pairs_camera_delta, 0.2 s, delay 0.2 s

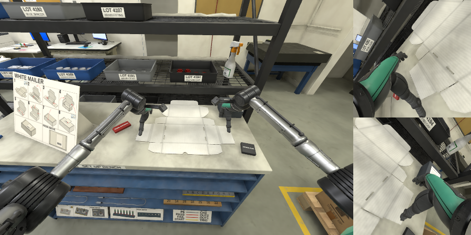R 235 23 670, 5 81 58, -2 -58 81, 96, tips 15 -12 123, 21 106 124, 4 106 125, -13 107 122, -28 104 102. L -152 33 667, -15 79 59, -9 59 -80, 96, tips 15 37 106, 21 -130 107, 4 -130 108, -13 -131 105, -30 -124 85. Base. Head -8 36. Camera 709, 1 -78 -63

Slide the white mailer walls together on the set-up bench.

R: position x=+0 y=+8 z=+7 rotation rx=+0.3 ry=+0.0 rz=+0.0 thumb thumb_x=+0 thumb_y=+0 thumb_z=+0 index index_x=+0 index_y=+0 index_z=+0 ring ring_x=+0 ring_y=+0 ring_z=+0 | L: position x=+0 y=+9 z=+8 thumb thumb_x=+0 thumb_y=+0 thumb_z=+0 middle middle_x=+0 middle_y=+0 middle_z=+0 little little_x=+0 little_y=-1 little_z=-1
